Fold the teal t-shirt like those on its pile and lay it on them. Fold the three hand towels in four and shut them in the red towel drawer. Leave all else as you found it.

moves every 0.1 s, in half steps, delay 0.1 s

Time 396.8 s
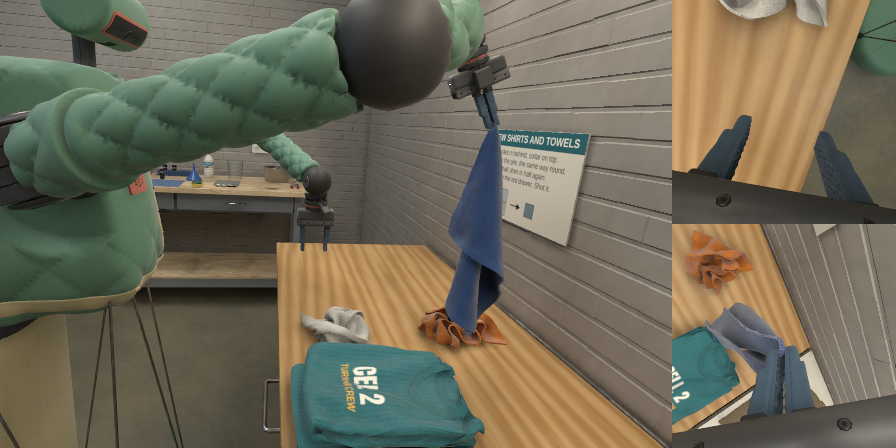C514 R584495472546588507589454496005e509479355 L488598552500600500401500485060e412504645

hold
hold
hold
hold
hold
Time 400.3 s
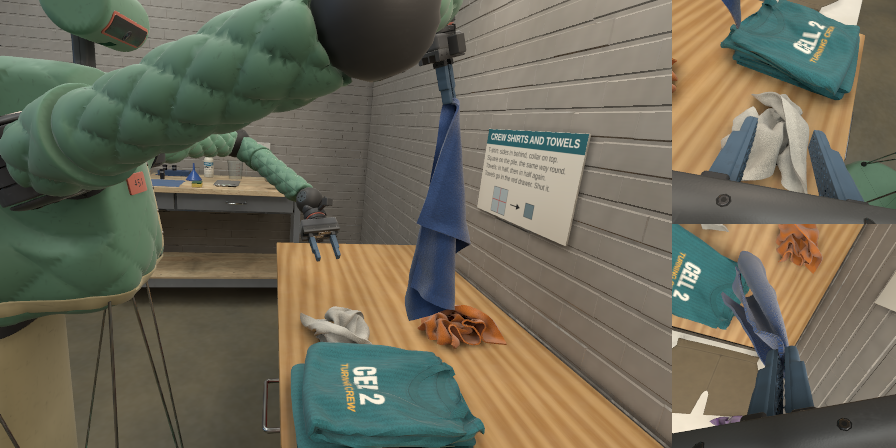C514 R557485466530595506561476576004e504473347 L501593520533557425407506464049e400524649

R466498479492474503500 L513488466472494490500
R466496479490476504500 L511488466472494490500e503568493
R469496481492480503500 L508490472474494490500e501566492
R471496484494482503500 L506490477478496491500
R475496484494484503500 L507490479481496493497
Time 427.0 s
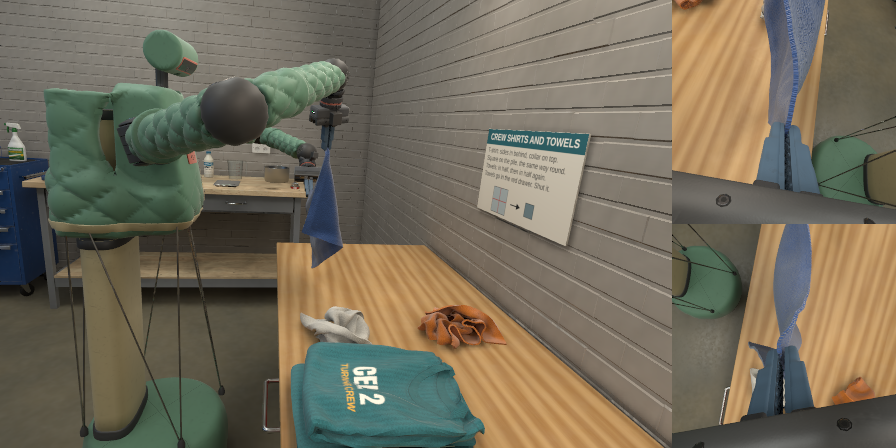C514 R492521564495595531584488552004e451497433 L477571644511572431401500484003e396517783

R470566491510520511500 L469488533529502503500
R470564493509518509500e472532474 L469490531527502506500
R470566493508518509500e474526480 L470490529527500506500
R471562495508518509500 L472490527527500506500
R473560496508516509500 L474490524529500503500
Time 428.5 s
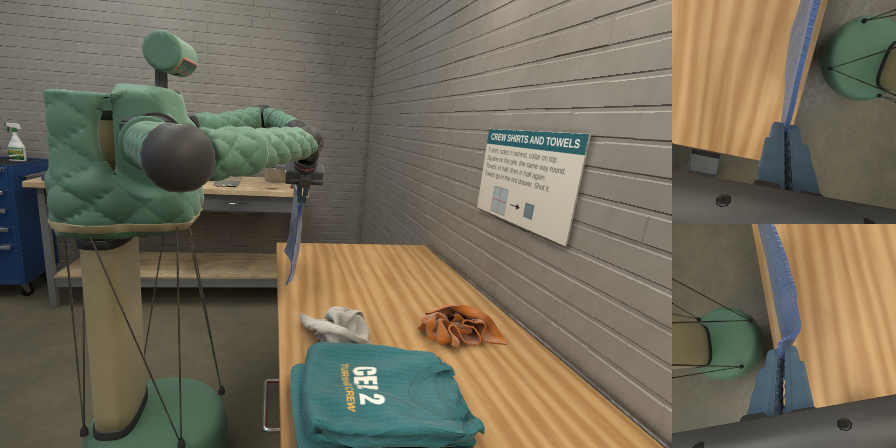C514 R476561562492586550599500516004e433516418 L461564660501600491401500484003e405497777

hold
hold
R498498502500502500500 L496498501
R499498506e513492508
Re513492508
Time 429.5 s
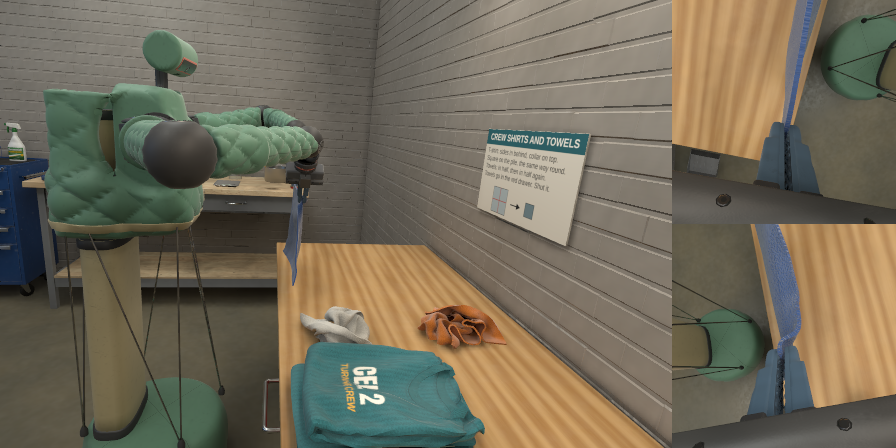C514 R477561563492587550599500515004e434515419 L461565660501600491401500484003e405497778

hold
hold
hold
hold
hold
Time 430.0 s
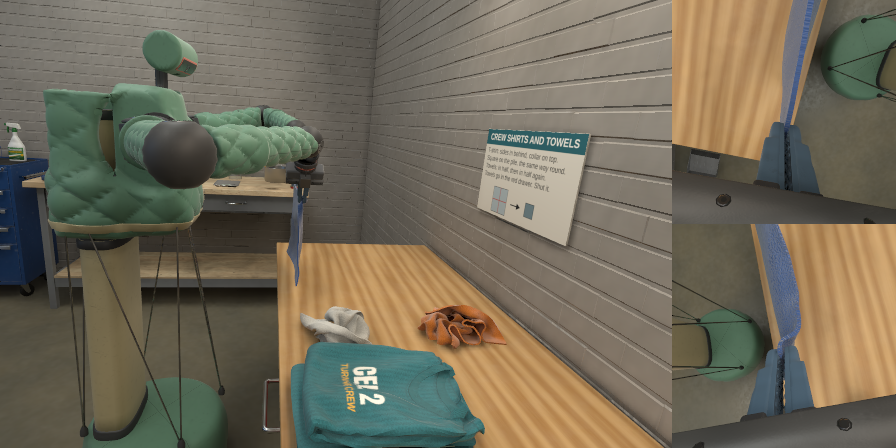C514 R477561563492587550599500515004e434515419 L461565660501600491401500484003e405497778

hold
hold
hold
hold
hold
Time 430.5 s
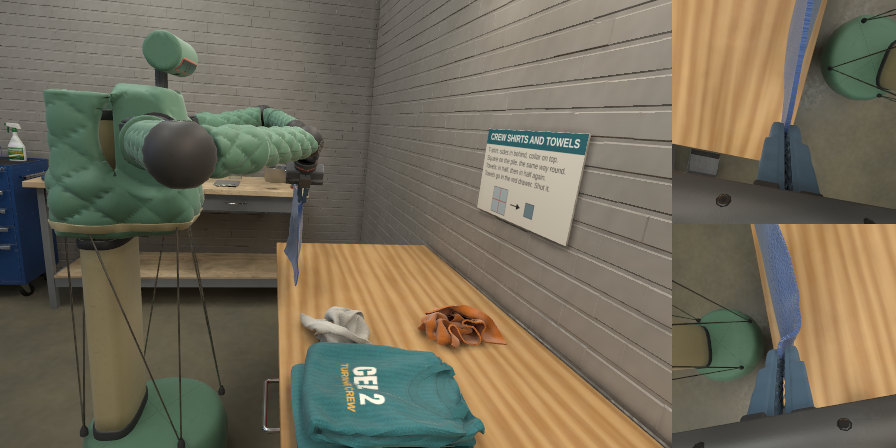C514 R477561563492587550599500515004e434515419 L461565660501600491401500484003e405497778

hold
hold
hold
hold
hold
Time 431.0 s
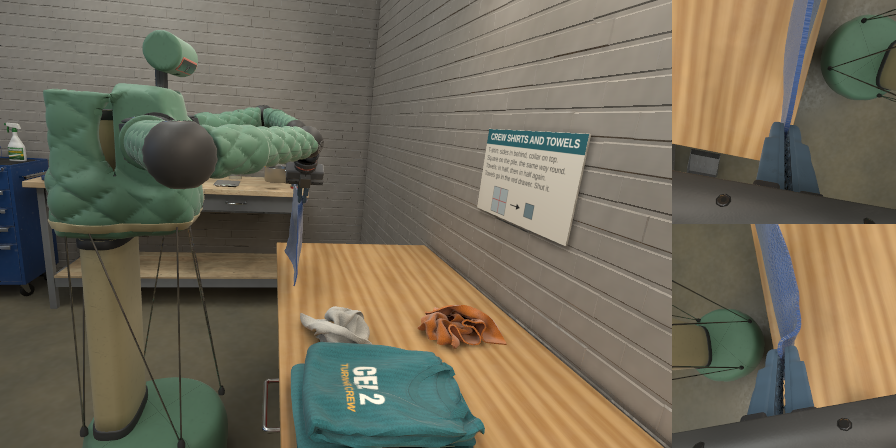C514 R477561563492587550599500515004e434515419 L461565660501600491401500484003e405497778

hold
hold
hold
hold
hold
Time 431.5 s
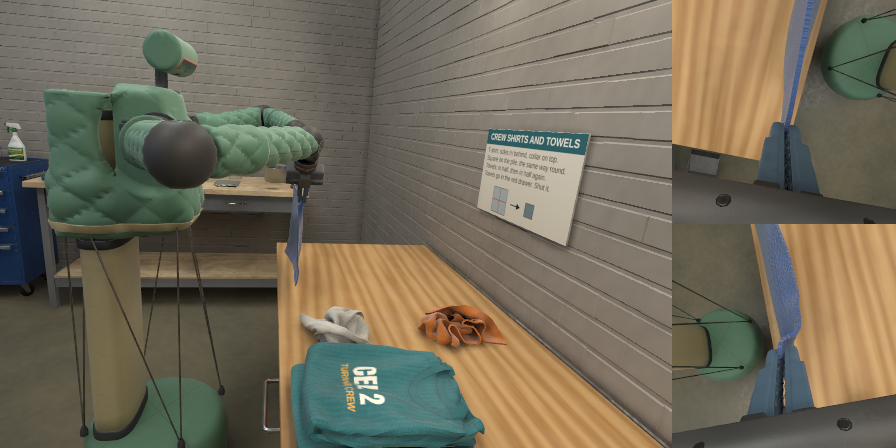C514 R477561563492587550599500515004e434515419 L461565660501600491401500484003e405497778

hold
B499500500
B491500500
B476500500
B460500500
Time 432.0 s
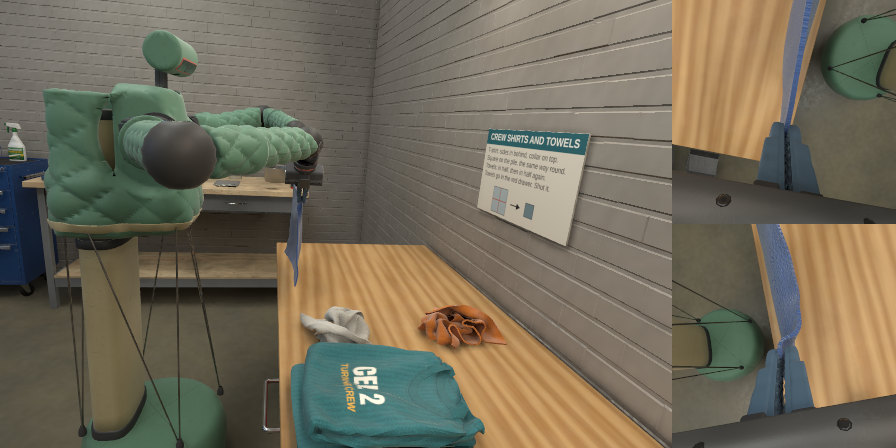C514 R475561563492587549599501515004e432515418 L460565660501600491401500484003e403497777

B451500500
B450500500
B455500499
B468500499
B484500500
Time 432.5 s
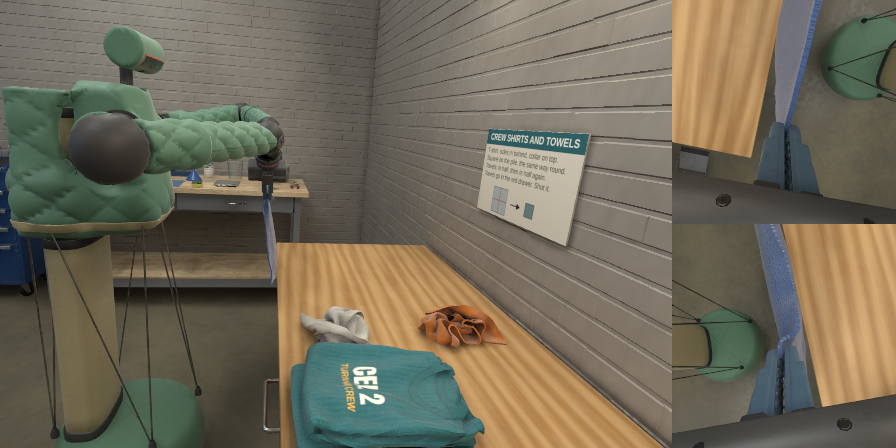C514 R448560558493587550599499515004e409515415 L433563656502600491401501485003e381497774

hold
hold
hold
hold
hold
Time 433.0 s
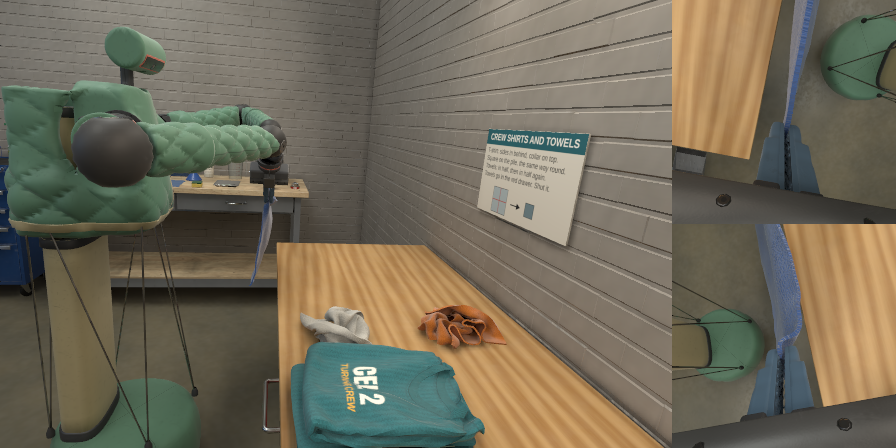C514 R450561559492587549599501515004e406515415 L435565656501600491401500484003e377497773

hold
hold
hold
hold
hold
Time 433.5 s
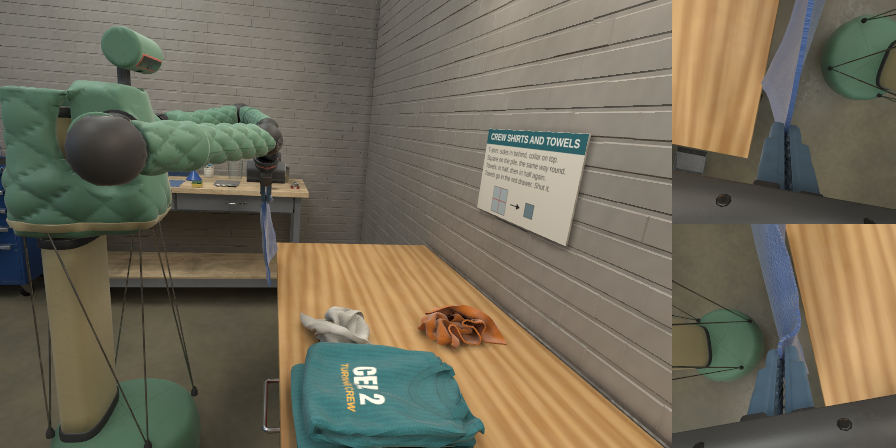C514 R449561559492587550599500515004e406515414 L433565656501600491401500485003e377497773

hold
hold
hold
hold
hold
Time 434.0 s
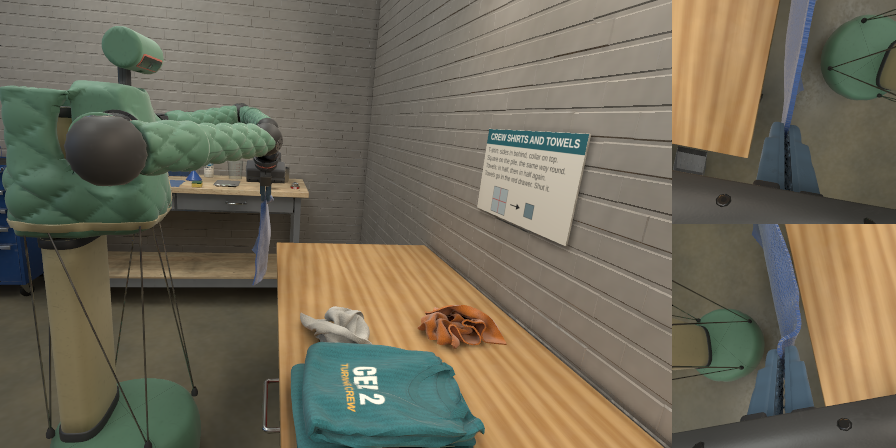C514 R449561558492587550599500515004e406515414 L433564656502600491401500485003e377497773

hold
hold
hold
hold
R504520497498500502500 L503520504500500502500
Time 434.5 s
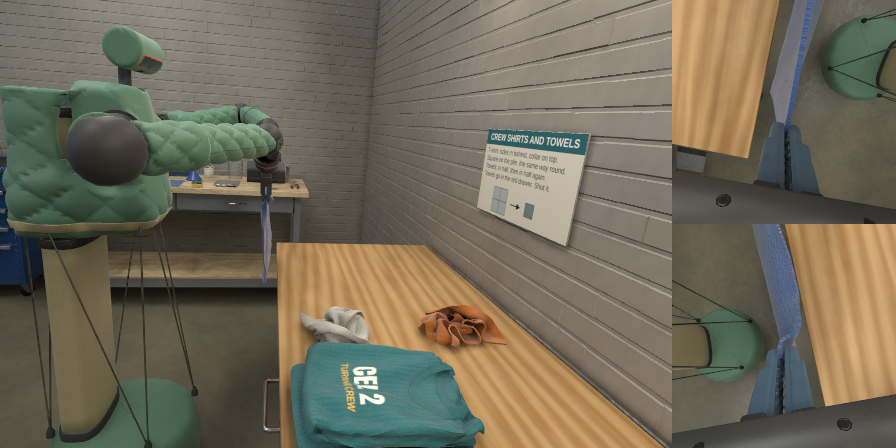C514 R449561559492587550599500515004e406515414 L433565656501600491401500485003e377497773

R511542494499500506500 L511544506499502506500
R517554493499502508500 L518558509499502508500
R521554495499502508500 L520556509499500508500
R520552499499500506500 L519552507499500508500e527522490
R520552501497500507500 L521552507499500508500e530522487
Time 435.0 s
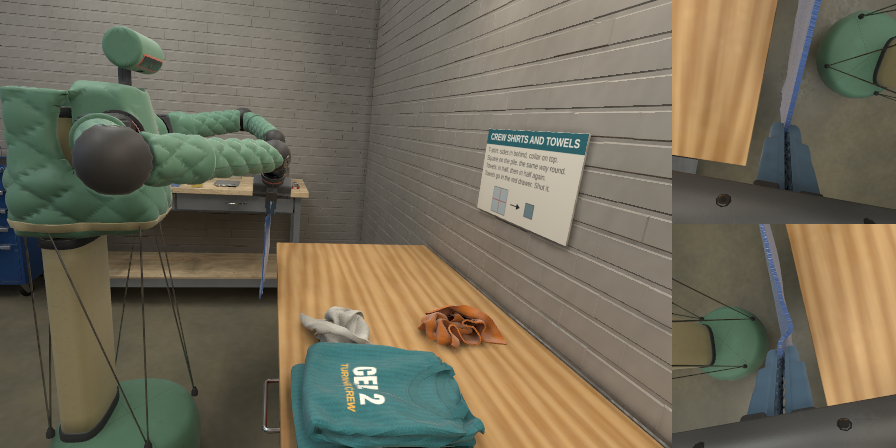C514 R453573557487586549599506515004e407519415 L437577657495599491401494485003e380502773

R522552500497500507500 L523552506499500506500e530520487
R527554502499500506500 L525556506499502506500e530524487
R531552505499500506500e538518524 L530554507499500506500e530524487
R535546506497502509500e541514528 L533546507499500506500e535524480
R544530507497502509500e543510530 L540532508499500508500
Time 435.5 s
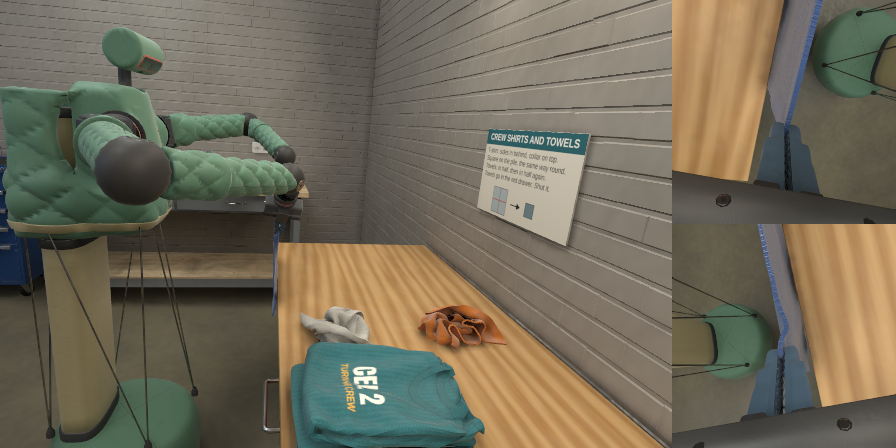C514 R461587558481586548598513515004e413523419 L445591659489599489402487485003e386508770

R546524507497500509500e546512533 L544524509498500511500
R552518508498500511500e548514537 L550518510498500511500
R556514509498500511500e551512540 L554512510500500510500
R558516509498500511500e551512542 L558514511500500510500
R560516509498500511500e552512544 L558518509498500511500
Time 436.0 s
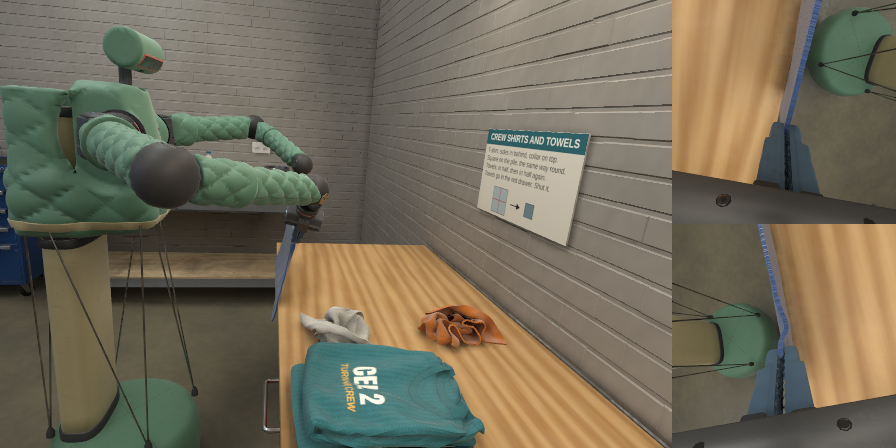C514 R475594560473584547596522514004e423525426 L458598661480597488404478485003e395510766

R560520511498500512500e555516550 L558522511498500512500
R560528511498500512500e555522554 L556528511498502514500
R560534509496500515500e553524554 L558534511498500514500
R562538510496500515500e557528562 L558538511499500516500
R558538511496500515500e552528560 L556538509499500516500
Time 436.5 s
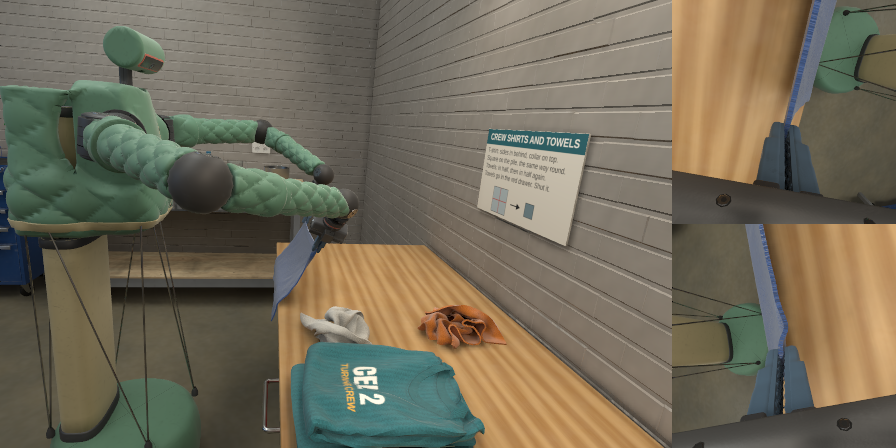C514 R491602563463581545593535514004e435529437 L475606663467594486407466486003e406515758

R556538509498500514500e553526564 L552536510498500514500
R552536508498500512500 L550536510498500511500
R550534508497500509500 L548534509499500508500
R546532507497500507500 L544530507499500508500
R544532507497500507500 L542532507499500508500e548532448
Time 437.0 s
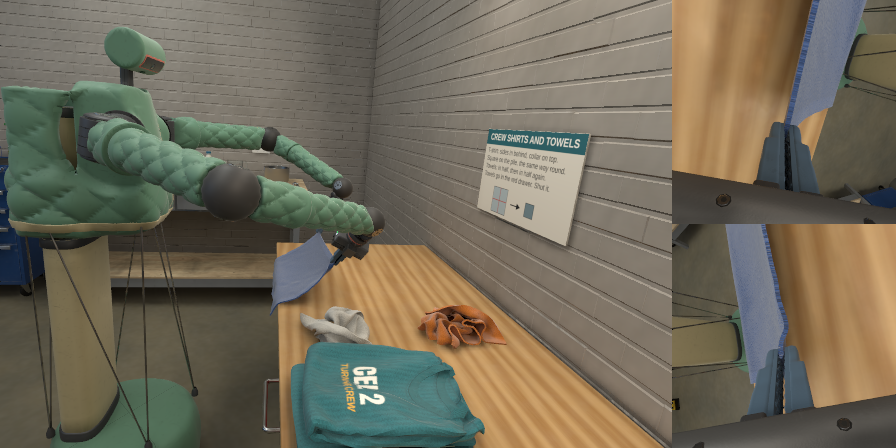C514 R506612565453577544588546514004e446535450 L489616665457589485412455487003e416523748

R542532507499502506500 L542532507499500508500
R539532506499502506500 L540532508499500506500
R535532504497500509500 L535532506499500508500
R532528507497500509500 L532528507499500506500
R519516503 L517516505501502504500
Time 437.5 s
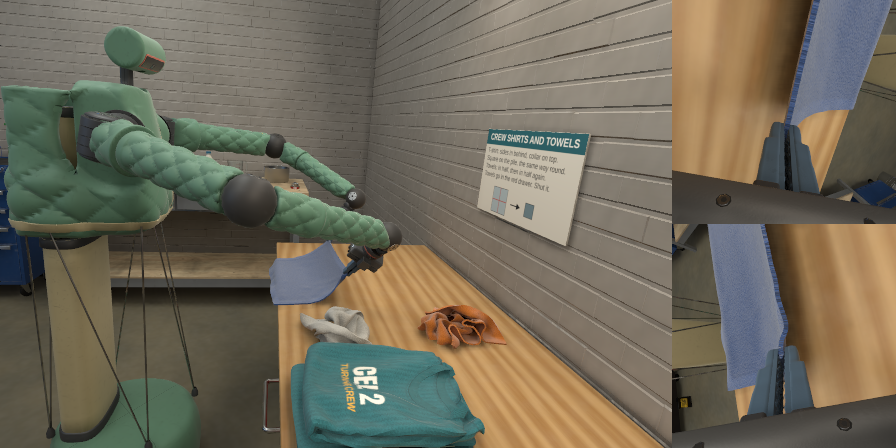C514 R517621566448574543584552513004e453541462 L500625667450585483416448487003e425529739

R504504501
L496496501
hold
hold
hold
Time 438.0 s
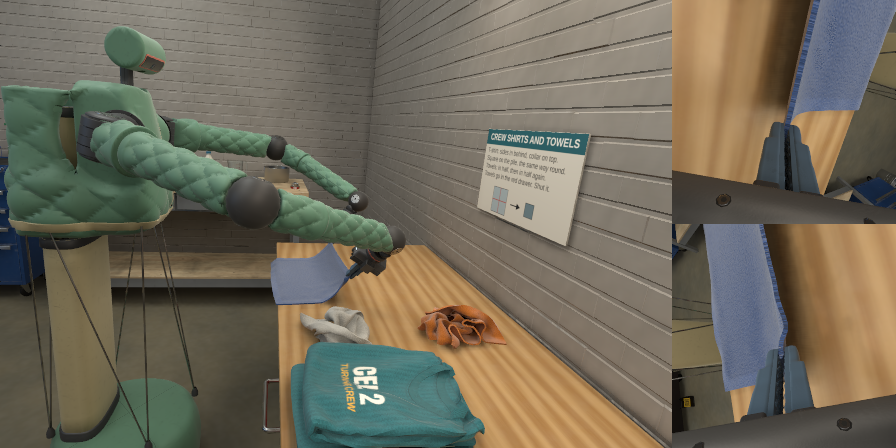C514 R518623567447573543584553512004e454543465 L501626667449585484416447488003e426531736

hold
hold
hold
hold
hold
R481486495501500492500 L481486497501500494500
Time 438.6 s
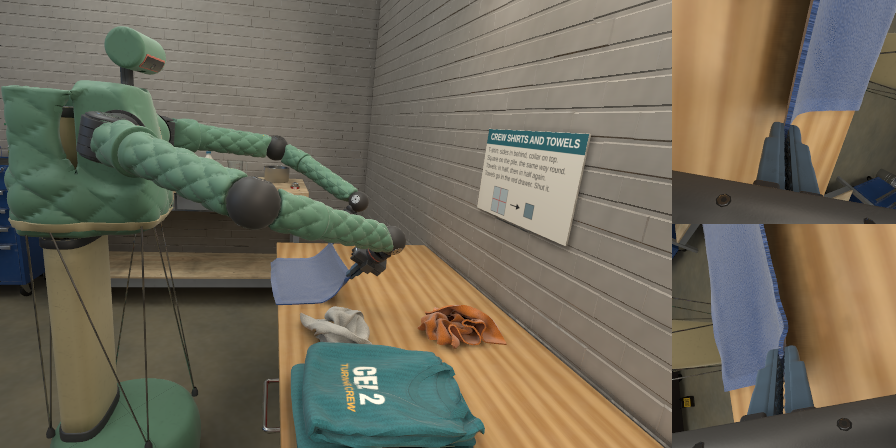C514 R519623567447573543584553512004e454543465 L501627667449585484416447488003e427531736

R464474492502500486500 L467476493502500486500e485482521
R453468487503500481500 L456468491503500481500e476474530
R452468490503498479500 L454470491503500481500e476480528
R452470490502500475500 L454474493502500477500e473482531
R454472489503500471500 L456476493504500473500
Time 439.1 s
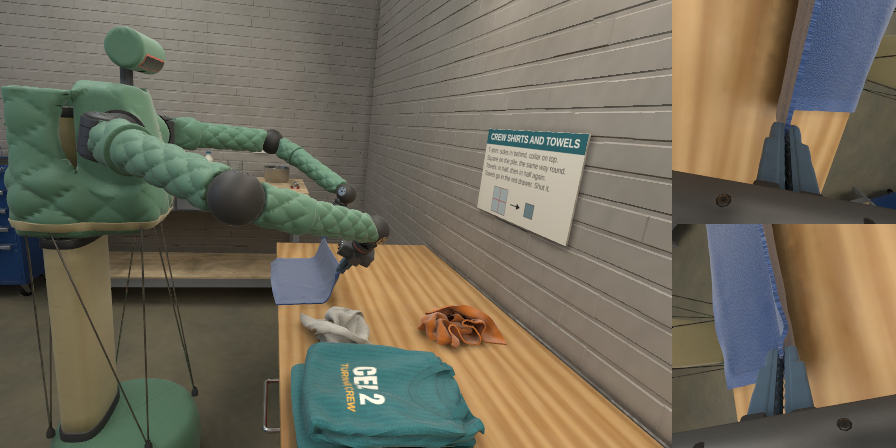C514 R509617565458579544591540514004e448538453 L492621665462591486409460487003e420525745

R451476488505500471500 L454478493505500469500
R449478488505500469500 L452480491505500469500
R447484488503500469500 L450486492505500469500
R445490488503500467500e461488458 L452492491505500467500e470488529
R444496489503500465500e457490456 L450496492504500465500e468490525
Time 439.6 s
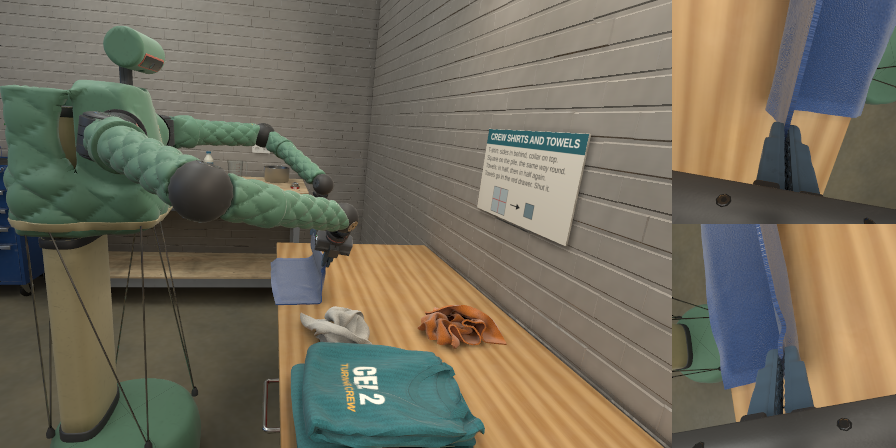C514 R497613561481586547598513514004e435533438 L481617663488599490402487485003e408519756

R443496487503500465500e455494459 L448498492505500467500e468496525
R441502487501500465500e456498463 L446502490505500467500e467504522
R439510487498500464500e458500466 L442512489504500465500e471514521
R437518488496502462500 L442518489506500465500
R437522486494502462500 L444522491506500465500
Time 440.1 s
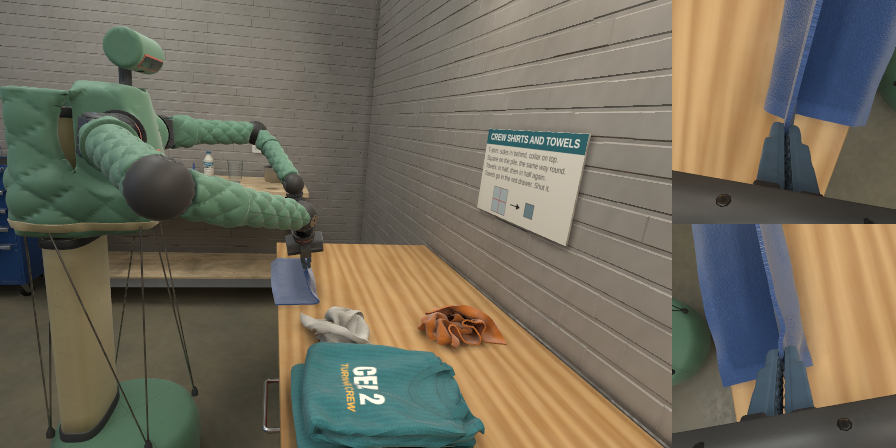C514 R482614558510587548597482514004e421531425 L467618660519598494403518485003e398518764

R437528486495502466500 L444528491505500467500
R437534488497502470500 L442534489503500469500
R444538489497502470500 L446538490505500471500
R449542488497504470500 L452540493505500471500
R458542489498504474500 L460542492504500475500e496552499
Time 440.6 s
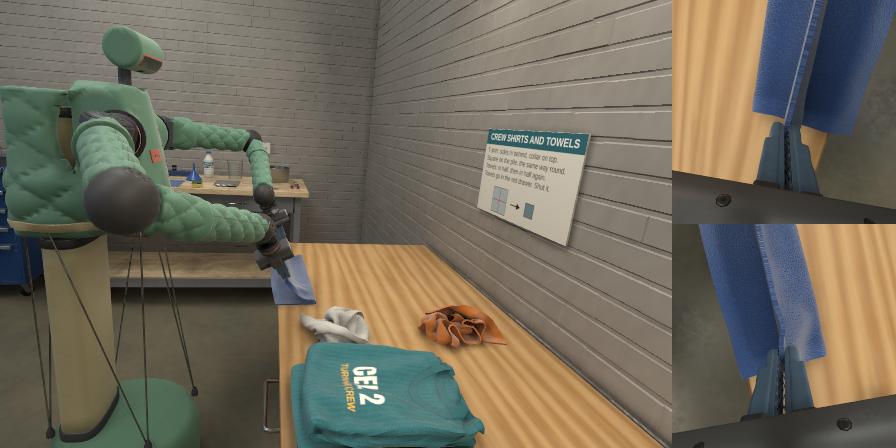C514 R466623555536582545588455513004e409537417 L453627657546589498412545487003e391529768

R464540492498502478500 L468540493503500479500
R477532494497502484500 L479532495503500483500
R485522496498502488500 L488520498502500488500
R491514497498502490500e492526501 L492514499500500490500
R491514497498502490500e480542499 L490514500500500490500
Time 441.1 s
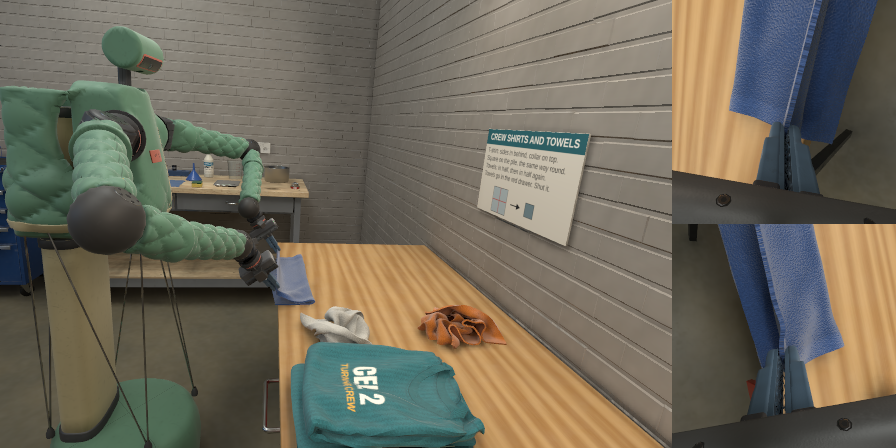C514 R460632553549576543580442512004e403545416 L447635655559581500420558488003e389540768

R490514500499502492500e473552498 L492512499503500491500
R492512501e469556499 L494512501
R496510501501500496500e465554497 L496510501501500496500
R495510497499500496500e464554500 L496510503
R496508499499500496500e464554502 L496510503
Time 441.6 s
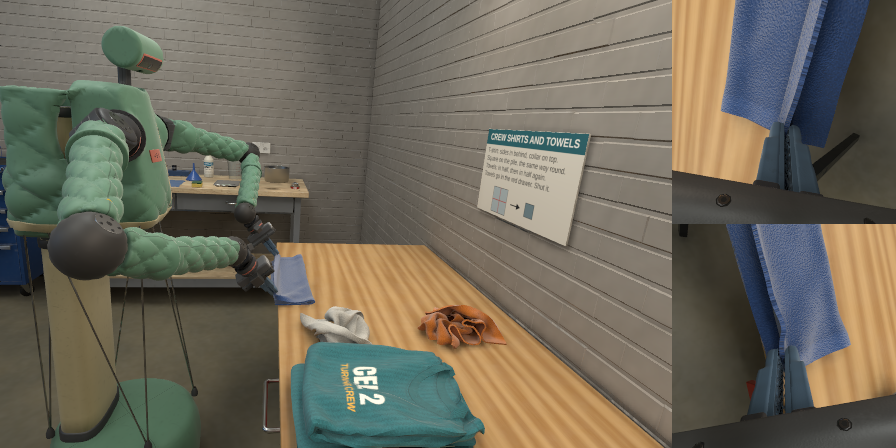C514 R459636553553573543577438512004e395557415 L446639654563578500423563489003e389544767

R496506501499502496500e462558504 L496508503501498496500
R498504500499502496500e464554506 L496506503
R498502498e479534505
hold
hold
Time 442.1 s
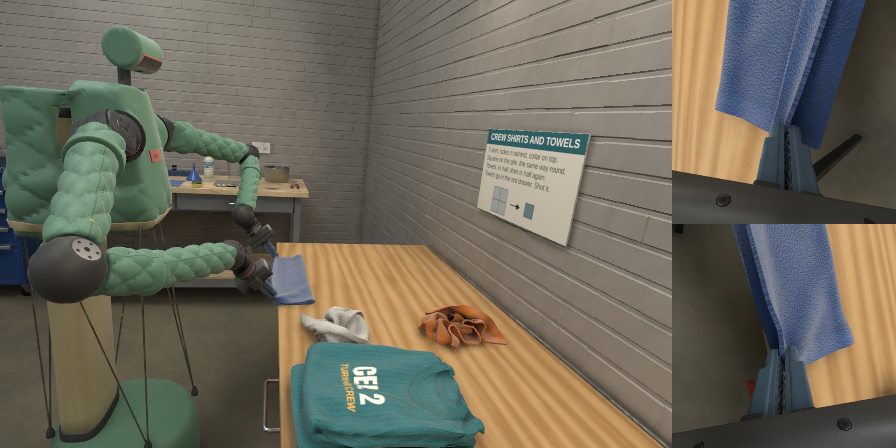C514 R458638552554573542576436512004e386568415 L445641655564577501424564489003e389547766

hold
L489482498
L481466495
L479458495
L485456496
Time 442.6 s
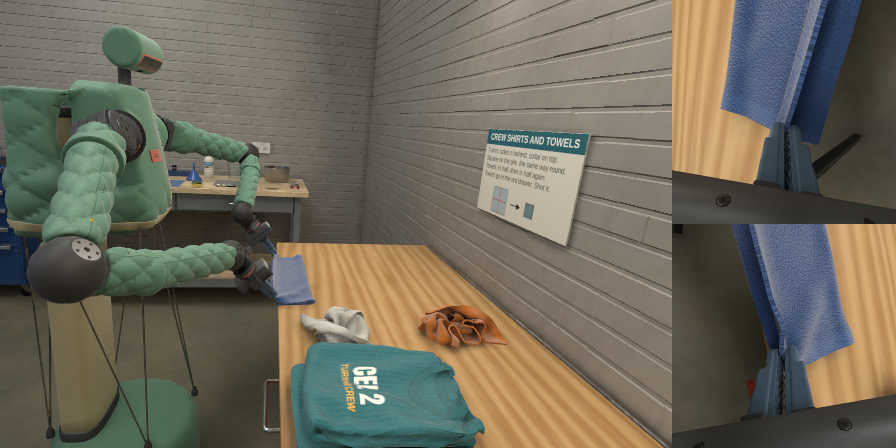C514 R458638552555572542576436511004e385568414 L443637654564577501424564489003e388546767

L493456495e505478503
L499458496e509474503
L504456497e508474501
R498498500 L506460497e506478501
L506470499
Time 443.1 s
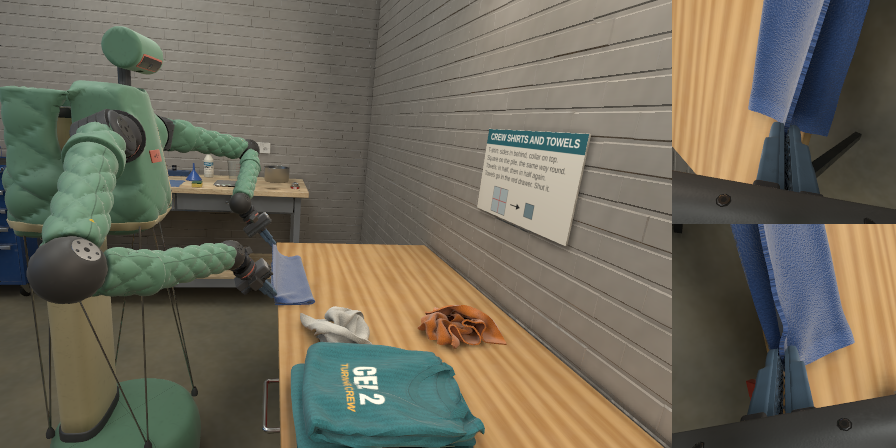C514 R458638552555572542576436511004e385568415 L443626653564577501424564489003e388540768

hold
hold
hold
R502480502500500502500 L519472505498500511500
R504464501501500506500 L540448508496500523500
R508456501500498510500 L554440510495500531500
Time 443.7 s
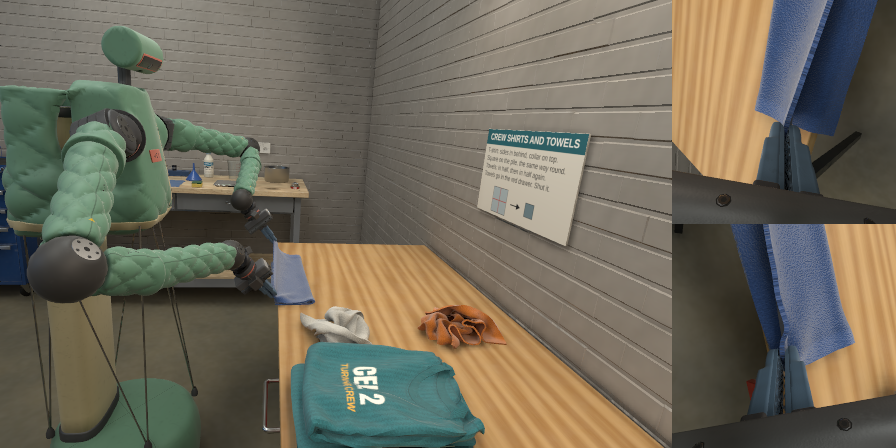C514 R458637552554573542576437511004e386568414 L445623653562578501422562488003e388537768

R511460502500498510500 L554450510495500533500e523424492
R517460503500498512500 L560456509495500533500
R521460503500498512500 L562464510495500533500
R525458504500498512500 L567470512495500533500
R525462506502498512500 L565474512495500533500
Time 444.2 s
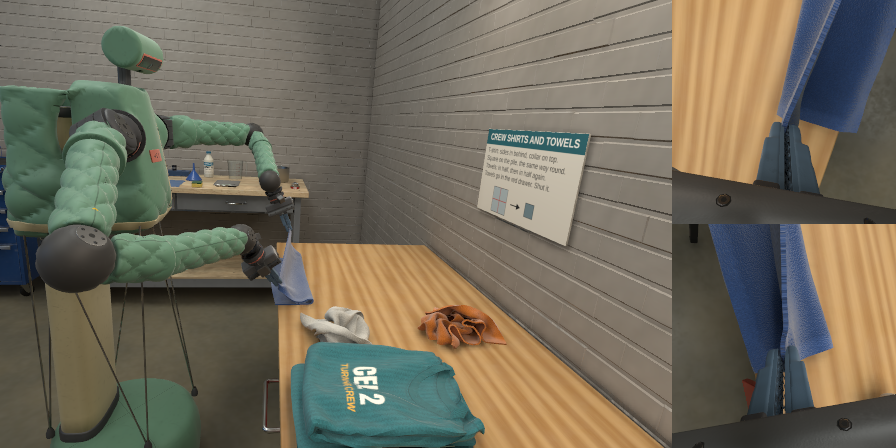C514 R463626553546577543582444513004e390562414 L460611655538593497408537486003e393519767

R523468506500500514500 L552478508495500533500
R515478504500500512500 L531486505497500529500
L505496503500500510500
R496496499500500500500 L480504501502500489500e496504503
R488504498499500496500e500504502 L455512499504500477500e484510513
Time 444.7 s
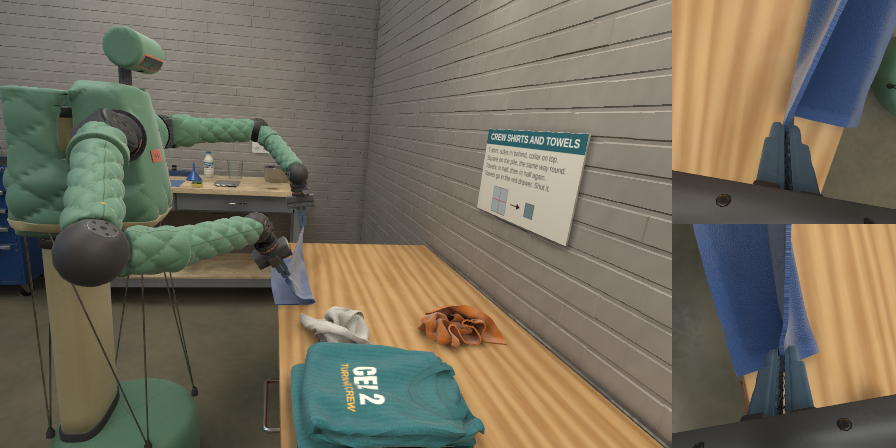C514 R468620554538581545587452513004e395560416 L472607656515599493402514486003e400514762

R483508497499500494500e498502502 L441518497504500473500e478522516
R483510497499502494500 L437524496504500473500e480530513
R484516499499502494500 L439532498504500475500e482538513
R486516498499502494500 L447532496504500475500
R484520499499500492500 L449536496502500475500
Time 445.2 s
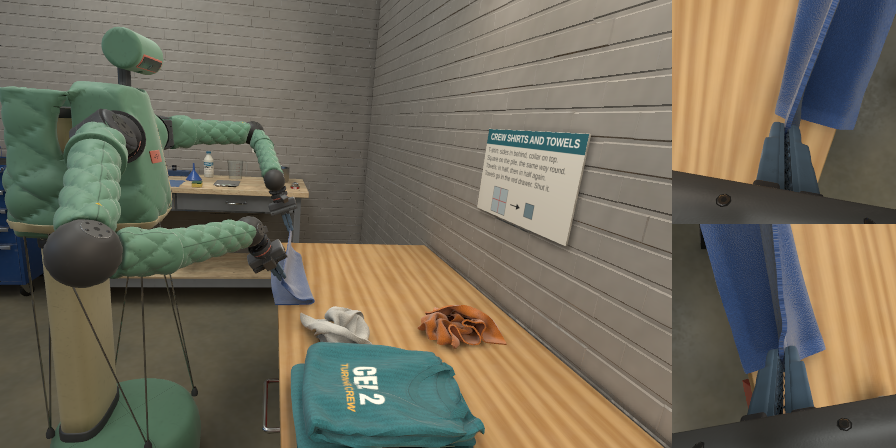C514 R465623553542579544585449512004e393560414 L458612655536593497407535487003e393519767

R481522497498500490500 L453540497502500475500
R479524497498502490500 L457544499504500477500
R481524497498502490500 L462546500505500479500
R485526496498502490500 L468546501503500481500e495548497
R487524496500502490500 L474546500501500482500e497544494
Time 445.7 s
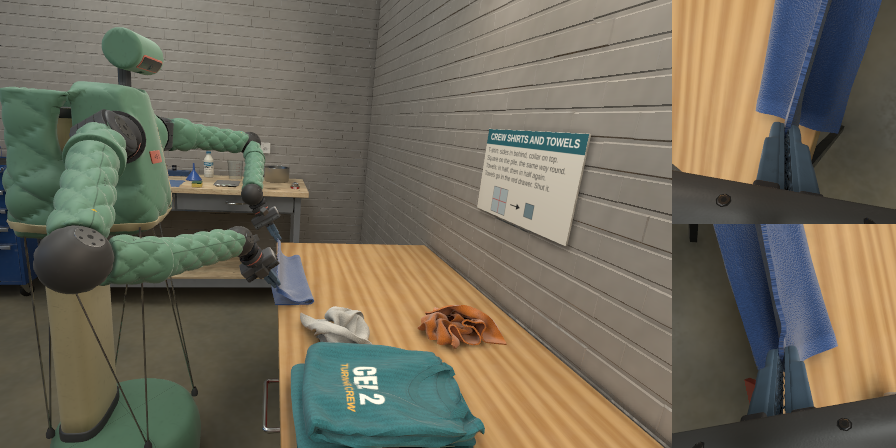C514 R460630552548576543581442512004e389563414 L447624654554584499417554488003e389533769

R489522498500502490500 L478542500501500484500e497546492
R489522498499502492500 L482538501502500488500e497542494
R490520500 L484534503e501532492
R494514499 L490528502501500496500e505520493
R496512499500500498500e491520506 L492522501
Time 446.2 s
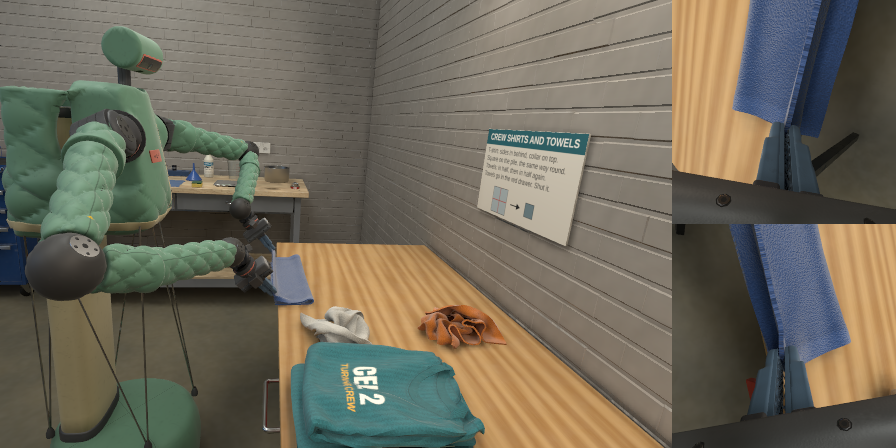C514 R458636552554573542577437511004e385567414 L442635654564577500424563489003e388543768

L496512501
R496502499500502498500
hold
hold
hold
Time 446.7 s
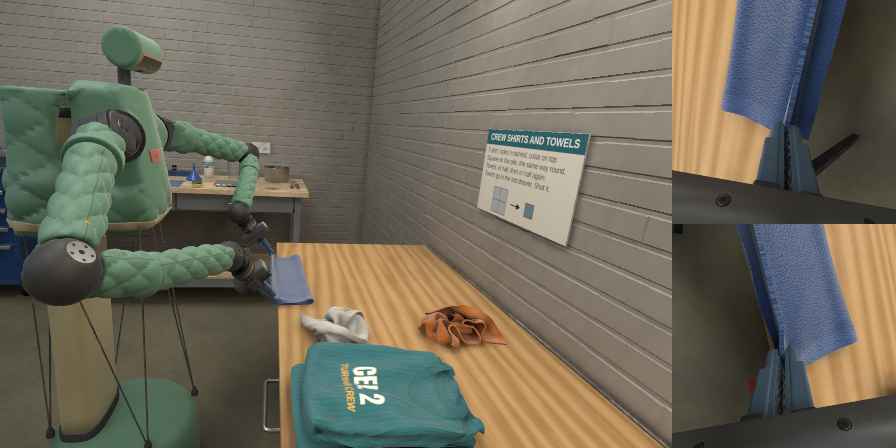C514 R457638552555572542576436511004e383569414 L441638653564576500424564489003e388545767

R496498501 L488502502
R494500499e494512503 L478504500
R494500499e490516504 L471506499
R494500499e492516503 L473506498
Re499512504 L482504499
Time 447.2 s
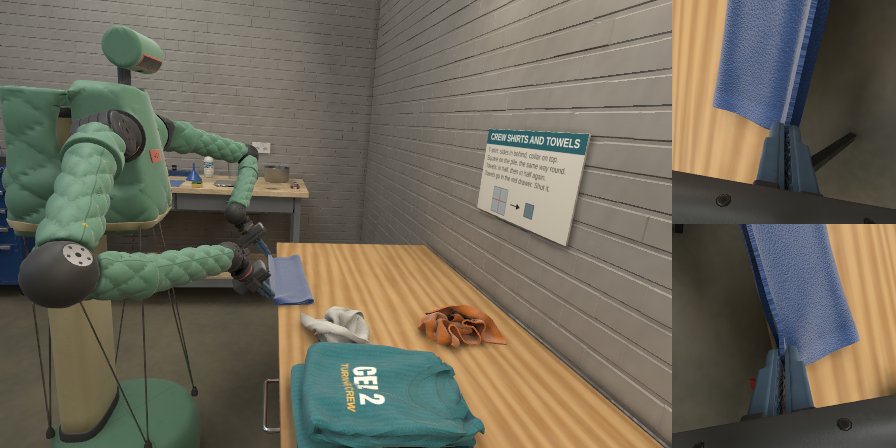C514 R457639552555572542576436511004e382571414 L437639653564576500424564489003e387547767

R496498501 L492500501
hold
hold
R500498500500500500508 L498498502500498500514
L498498502500498500510
R498496500
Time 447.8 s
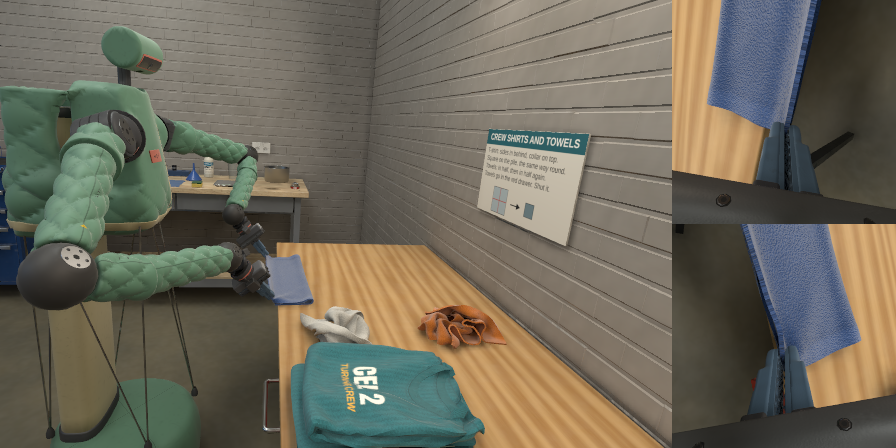C514 R457639552555572542576436511004e381571414 L435640653564577500424564488003e387548767

hold
R498496500500500498513 L498498500502500498513
hold
L498498500500500500500
hold
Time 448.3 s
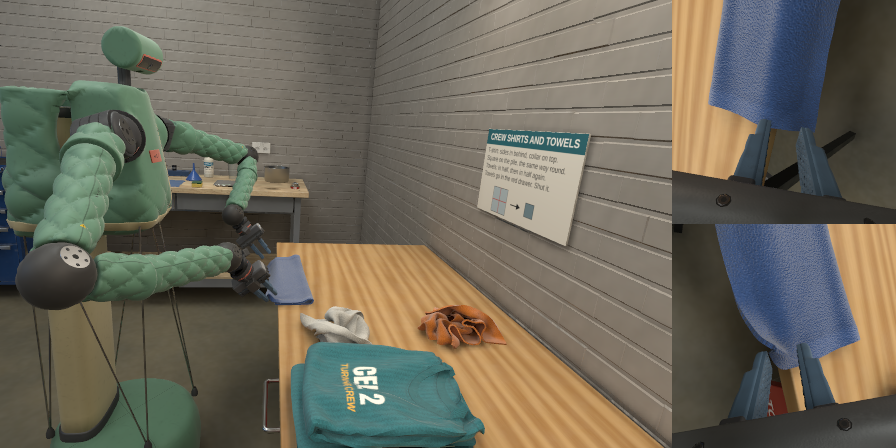C514 R457639551555572542576436511025e381571414 L435640653565576501424564489026e387548767

R496498503498500502500
R492494499499498506500 L492494501499500506500
R487486496500498512500 L486490500498500512500
R480478489503498516500 L476482500496500515500
R471470484501498516500 L467476499496500515500
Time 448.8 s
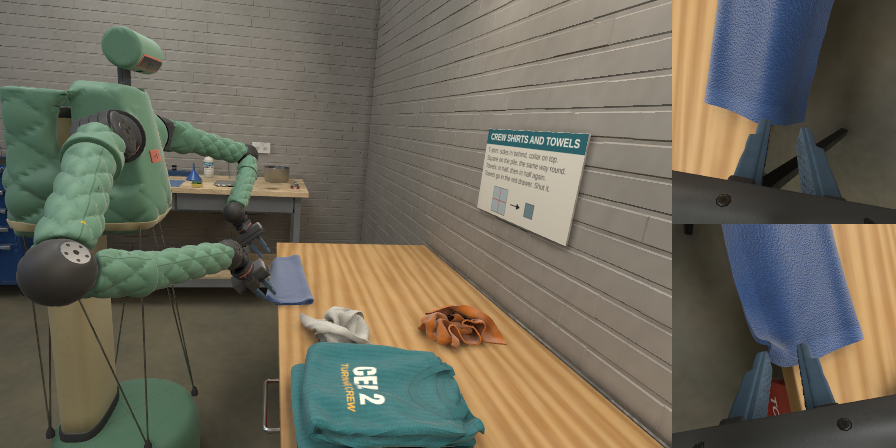C514 R455637551550575543579440512025e382569414 L434639653560580500421560488026e387547767

R466462477501496516500 L460470500499500516500
R464460477501496516500 L460468500498500514500e495470509
R475472486 L474478502500500510500
R489488496501500504500 L488490502
hold
